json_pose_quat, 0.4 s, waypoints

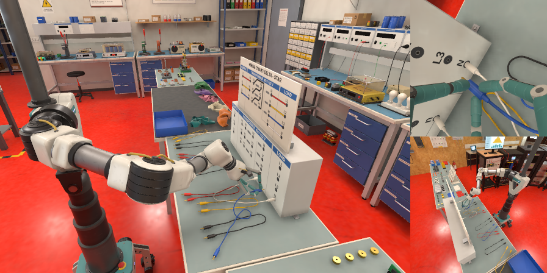R 754 -233 921, 62 -3 -79, -78 5 -62, 15, tips 0 -21 200, 10 1 196, -10 2 196. Base. Camera 327 -927 1619, 24 85 -48, 96 -28 -1
{"arm": {"position": [0.754, -0.233, 0.921], "rotation": [0.225, -0.649, 0.687, -0.237], "gripper": 0.015, "thumb": [0.000, -0.021, 0.200], "index": [0.010, 0.001, 0.196], "middle": [-0.010, 0.002, 0.196]}, "base": [0.000, 0.000, 0.000]}

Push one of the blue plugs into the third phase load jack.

{"arm": {"position": [0.793, -0.236, 0.910], "rotation": [0.227, -0.648, 0.687, -0.238], "gripper": 0.000, "thumb": [0.000, -0.020, 0.200], "index": [-0.008, -0.001, 0.190], "middle": [0.007, -0.001, 0.190]}}
